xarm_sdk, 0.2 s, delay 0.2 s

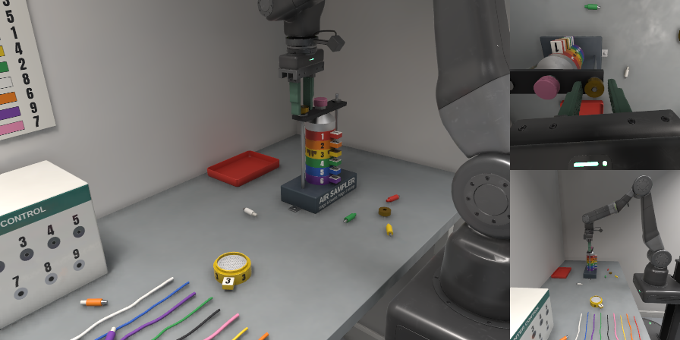R 527 -126 1049, 0 0 -100, -9 100 0, 38. Base. Camera -73 635 1323, 65 -65 -40, -72 -69 -5
arm.set_servo_cartesian([526.5, -126.3, 1048.9, 179.9, 0.2, -174.8])
arm.set_gripper_position(291)
base.move(0.0, 0.0, 0.0)

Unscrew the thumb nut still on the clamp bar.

arm.set_servo_cartesian([526.1, -126.7, 1048.2, 179.9, 0.2, -174.8])
arm.set_gripper_position(0)
base.move(-0.2, 0.0, 0.0)
